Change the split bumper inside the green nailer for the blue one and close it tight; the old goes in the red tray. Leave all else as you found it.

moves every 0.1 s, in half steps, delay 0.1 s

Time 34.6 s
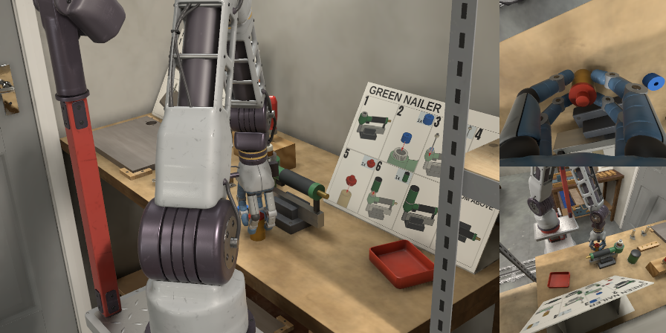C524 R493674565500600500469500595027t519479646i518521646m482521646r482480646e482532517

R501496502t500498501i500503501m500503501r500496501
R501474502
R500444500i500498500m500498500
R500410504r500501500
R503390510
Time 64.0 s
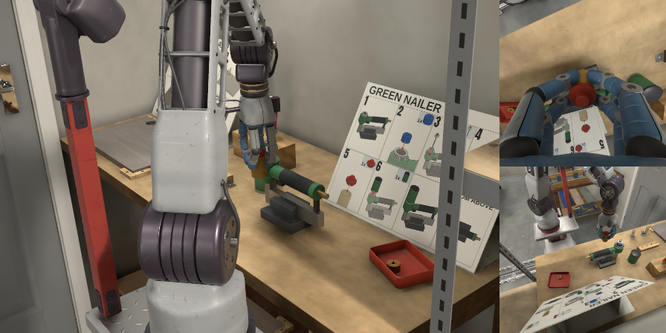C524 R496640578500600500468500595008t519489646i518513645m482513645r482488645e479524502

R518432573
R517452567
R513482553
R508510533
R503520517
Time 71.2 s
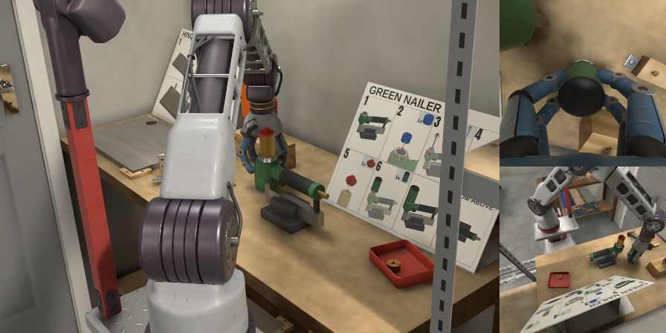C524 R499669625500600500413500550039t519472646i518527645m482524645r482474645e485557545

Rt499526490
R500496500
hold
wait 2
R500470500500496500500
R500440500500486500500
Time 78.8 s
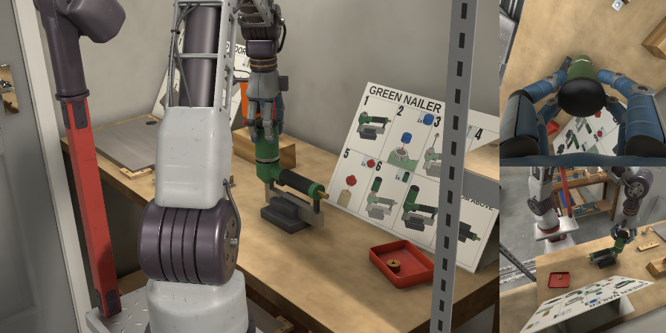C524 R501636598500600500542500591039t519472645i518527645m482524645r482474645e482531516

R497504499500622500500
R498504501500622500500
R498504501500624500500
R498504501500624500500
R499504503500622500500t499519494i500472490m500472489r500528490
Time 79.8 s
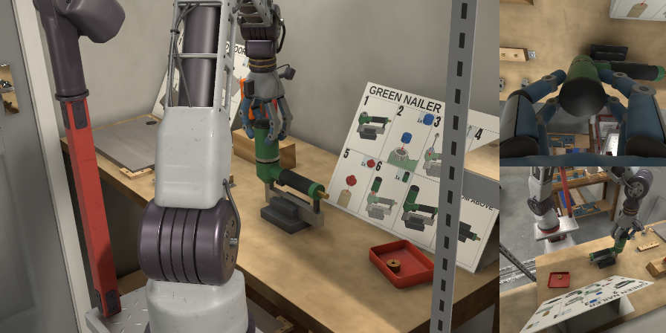C524 R501636598500600500565500424044t519470646i518530646m482527646r482472646e482531516

Rt500497500i500501500m500501500r500498500
Rt500496500i500503500m500502500r500496500
Ri500503500m500502500
R500502500500492500500t500499500i500502500
R500500500500450500500t500501500
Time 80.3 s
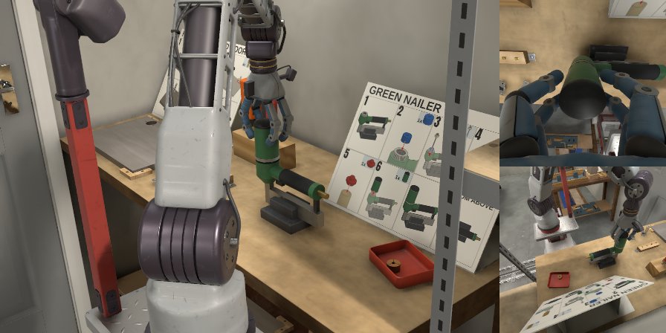C524 R501636598500600500564500423050t519466646i518532646m482530646r482468646e482531516

R500500500500406500500m500501499r500501500
R500500500500384500500r500501500
R500500500500378500500t499500500i500501500m500503500r500499500
R500500500500378500500t499499500m500503501
R500500500500378500500i500501501r500498501
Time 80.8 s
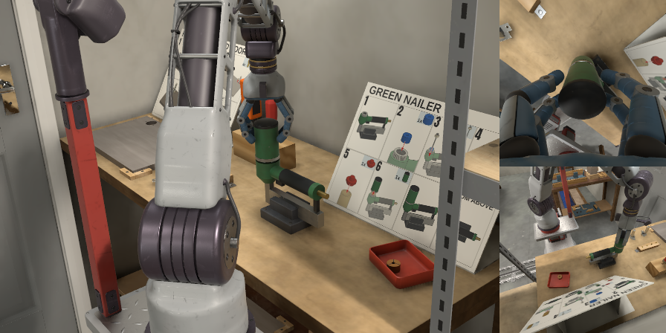C524 R501636598500600500600500503050t519467646i518533646m482531645r482468646e482531516

R500500500500378500500t500499501i500501501m500502501r500498501
R500500500500378500500t500499501
R500500500500378500500
R500500500500378500500m500501500
R500500500500380500500
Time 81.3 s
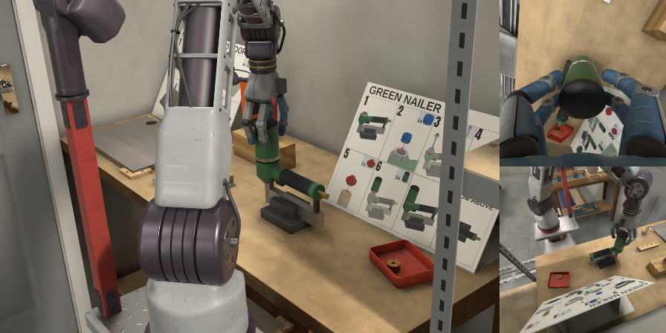C524 R501636598500600500540500591052t519466647i518534647m482534646r482466646e482531516

R500500500500380500500
R500500500500378500500
R500500500500378500500
R500500500500378500500
R500500500500378500500
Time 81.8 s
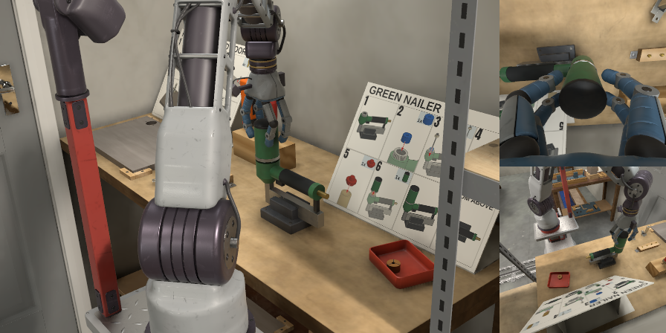C524 R501636598500600500436500577052t519466647i518534647m482534646r482466646e482531516

R500500500500378500500
R500500500500380500500
R500500500500380500500
R500500500500378500500
R500500500500378500500
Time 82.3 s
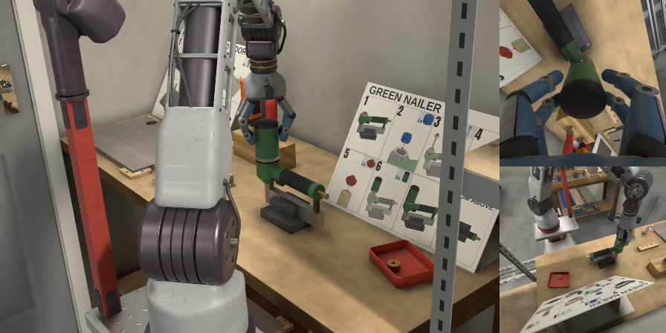C524 R501636598499600500403499476052t519466647i518534647m482534646r482466646e482531516

R500500500502386499500t500502500i500498500m500498500r500502500
R500502500502428499500t500505500i500495500m500495500r500505500
R500500500500472500500t500505500i500495500m500492500
Rt500505500i500495500m500495500r500505500
Rt500505500i500495500m500495500r500505500
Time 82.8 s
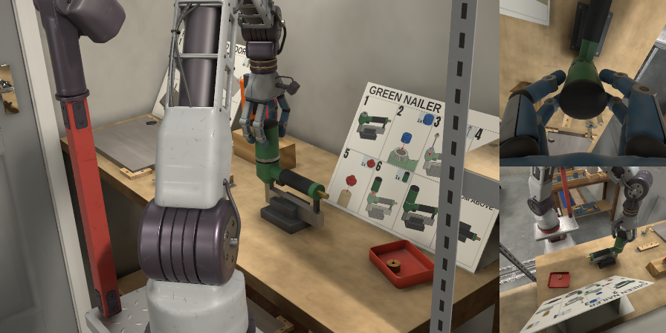C524 R501636598499600500439500421044t519470647i518530647m482529647r482470647e482531516

Rt500505500i500495500m500501500r500505500
Rt500506498i500492498m500491498r500507498
R500500500500508500500t500516494i500477492m500476492r500522492
R500502500500550500500t500524490i500465485m500464485r500533486
R500500500500594500500t500523492i500468487m500467487r500531488
R500498500500616500500t499521493m500469488r500529489
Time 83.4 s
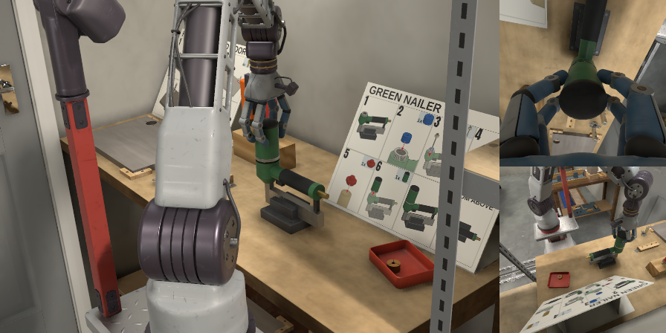C524 R501637598499600500428500431037t519474646i518527646m482527646r482474646e482531516

R500498500500622500500i500470488
R500500500500622500500t499520493m500470489r500528490
R500500500500622500500i500471489m500471489r500527490
R500498500498622501500
R500500500498622501500
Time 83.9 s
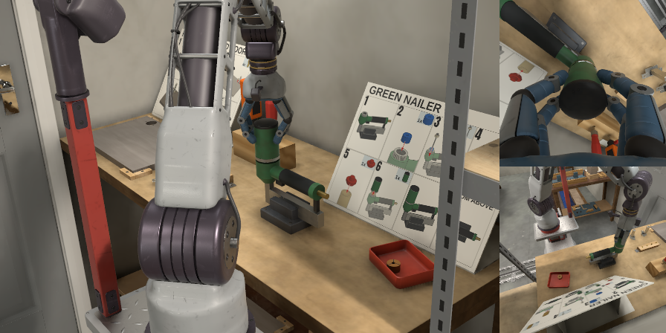C524 R501637598500600501406500533037t519474646i518527646m482527646r482474646e482531516

R500500500500622500500
R500500500500622500500
R500500500500622500500
R500500500500622500500
R500500500500622500500
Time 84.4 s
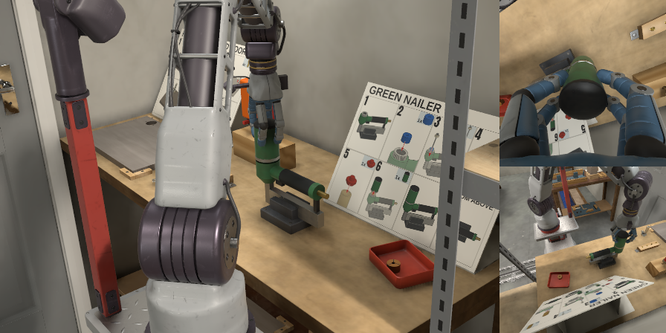C524 R501637598500600500488500599037t519474646i518527646m482527646r482474646e482531516

R501500502500622500500
R501500502500622500500
R500498500500622500500
R500498500501622502500
R501500502501622502500
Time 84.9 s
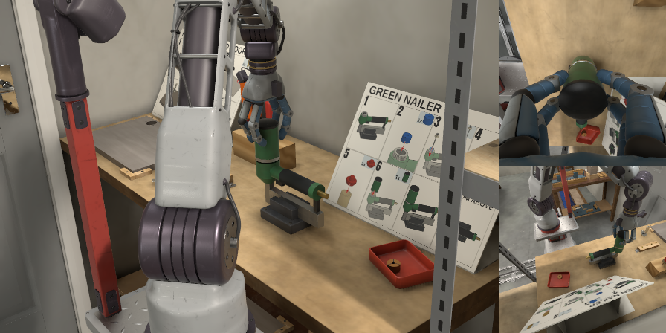C524 R501637598500600500584500554037t519474646i518526646m482527646r482474646e482532517

R501500502500622500500
R500498500500620500500t500515495i500479493m500478493r500520493
R500500500500620500500t500505499i500492499m500492499r500507499
R502500499500614500500t500499500i500500501m500500501r500500501
R500500500500574500500i500501500m500501500r500499500
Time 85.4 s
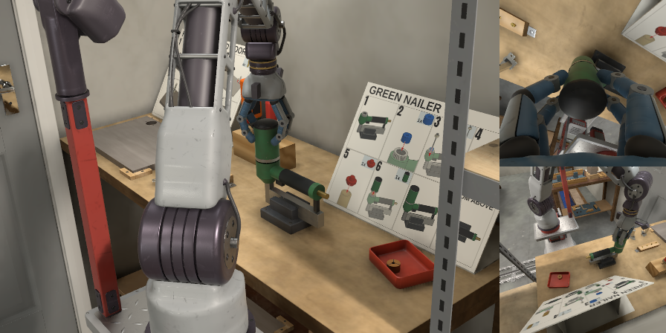C524 R501637598500600500585500448038t519473646i518527646m482527646r482474646e482532517

R500500500500528500500
Rt500500499i500501499m500501499r500500499
Rt500498500i500503500m500502500r500498500
Rt500494500i500506500m500506500r500494500
Rt499494500i500506500m500506500r500493500
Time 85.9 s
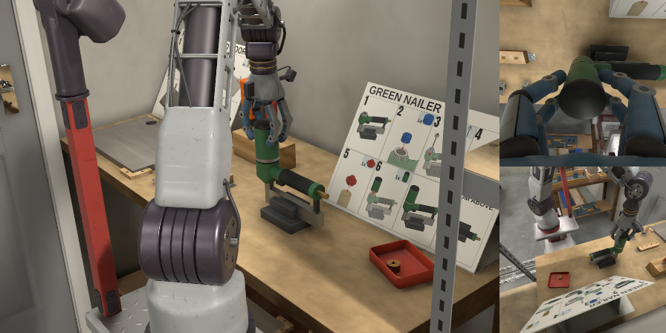C524 R501637598500600500564500423044t519470646i518530646m482530646r482471646e482532517

Rt499496500i500504500m500504500r500495500
R500500500500492500500r500498500
R500500500500452500500
R500500500500406500500
R500500500500382500500
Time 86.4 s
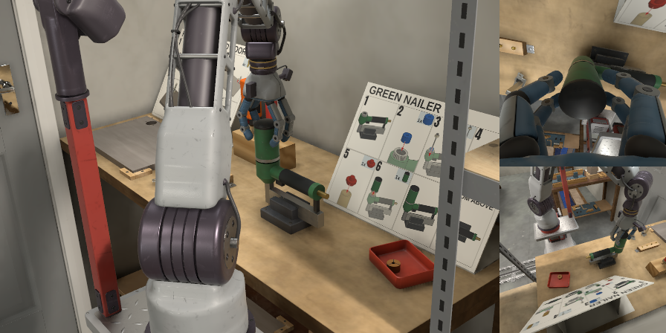C524 R501637598500600500580500441053t518465646i518535646m482535646r482465646e482532517

R500500500500378500500
R500500500500378500500
R500500500500380500500
R500500500500380500500
R500500500500378500500
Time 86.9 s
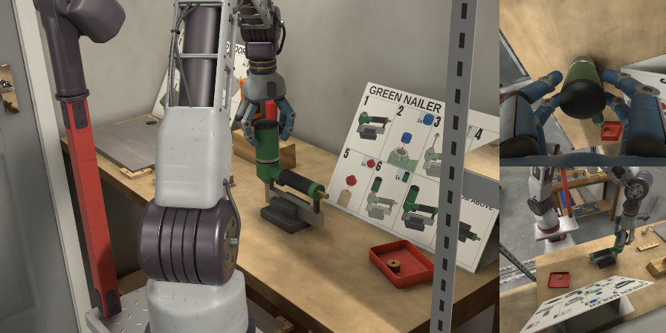C524 R501637598500600500589500546053t518465646i518535646m482535646r482465646e482532517

R500500500500378500500
R500500500500378500500
R500500500500378500500
R500500500500378500500
R500500500500378500500
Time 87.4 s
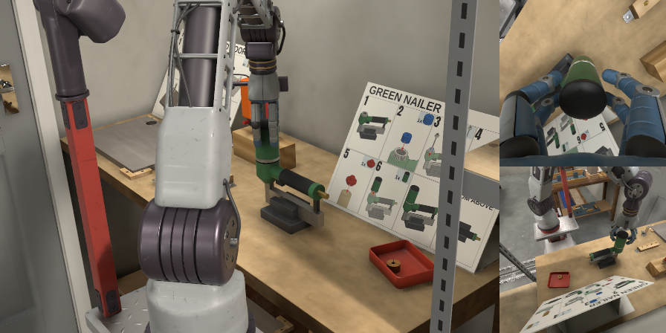C524 R501637598500600500497500600053t518465646i518535646m482535646r482465646e482531516

R500500500500380500500
R500500500500380500500
R500500500500378500500
R500500500500378500500
R500500500500378500500
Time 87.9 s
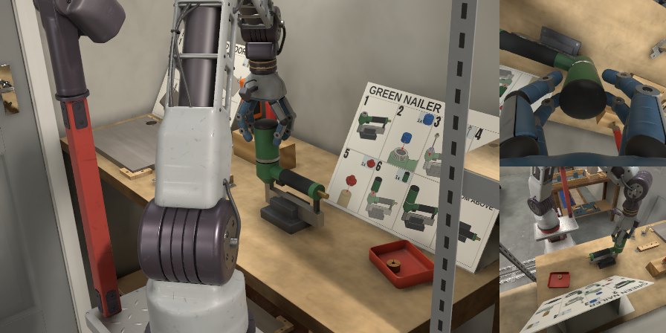C524 R501637598500600500409500541053t518465646i518535646m482535646r482465646e482531516

R500500500500378500500
R500500500500378500500
R500500500500380500500
R500500500500388500500t500501500i500498500m500499500r500501500
R500500500500428500500t500505500i500495500m500495500r500505500
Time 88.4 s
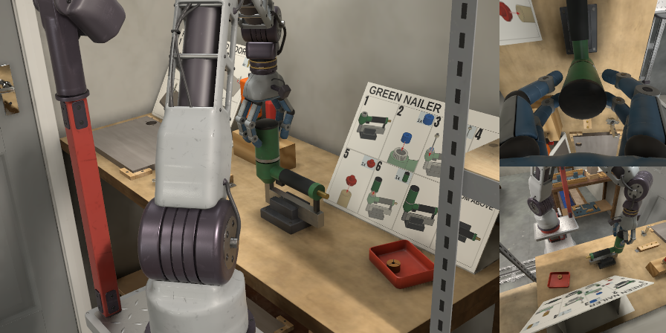C524 R501637598499600500422499437053t518465646i518535646m482535646r482465646e482531517

R500500500502472499500t500508500i500492500m500492500r500508500
Rt500504500i500495500m500495500r500504500
R500500500500500500500t500504500i500495500m500496500r500504500
Rt500501500i500499500m500499500r500501500
Rt500511497i500483495m500484496r500516496
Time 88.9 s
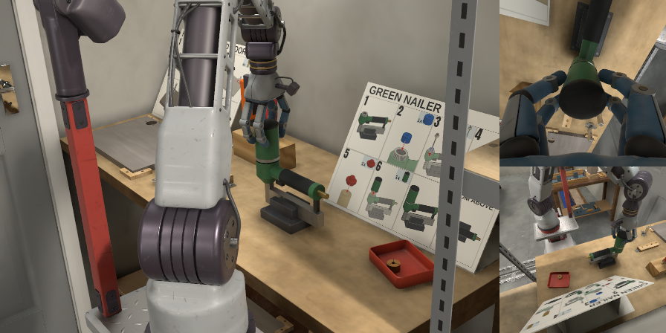C524 R501637598500600500438500421042t518471646i518529647m482529646r482471646e482531516

R500500500500508500500t500522493i500469488m500469489r500531489
R500500500500550500500t500529489i500460481m500460482r500540482
R500500500500594500500t500527489i500462482m500463483r500538483
R500500500500616500500t500524490i500464484m500465484r500535484
R500500500500622500500t500522491i500466486m500467486r500533486
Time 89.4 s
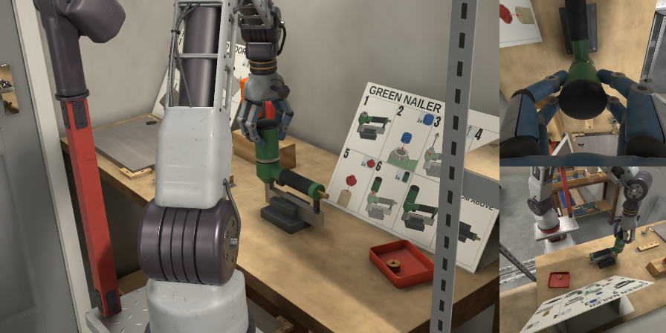C524 R501637598500600500410500457037t519474646i518527646m482526646r482474646e482531516

R500500500500622500500t500521492i500468487m500469487r500531487
R500500500498622501500t500520493m500470488r500530488
R500500500498622501500i500469488
R500500500500622500500m500471488
R500500500500622500500t499519493i500470488
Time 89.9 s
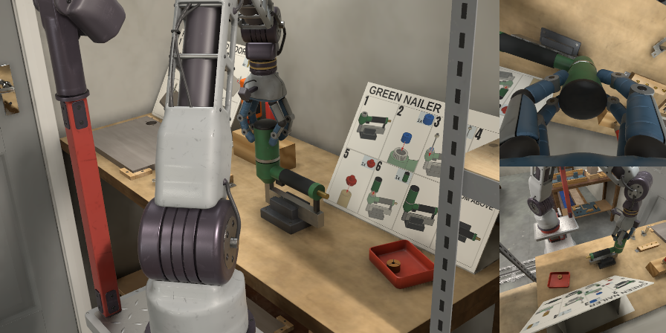C524 R501637598500600500422500562037t519474646i518527646m482526646r482473646e482532517

R500500500500622500500m500471489r500529489
R500500500500622500500
R500500500500622500500
R500500500501622502500
R500500500501622502500
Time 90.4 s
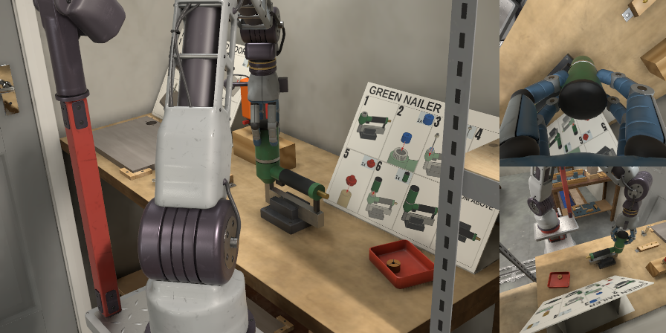C524 R501637598500600500522500598037t519474646i518527646m482526646r482473646e482532517

R500500500500622500500
R500500500500620500500
R500500500500620500500
R500500500500622500500
R500500500500622500500
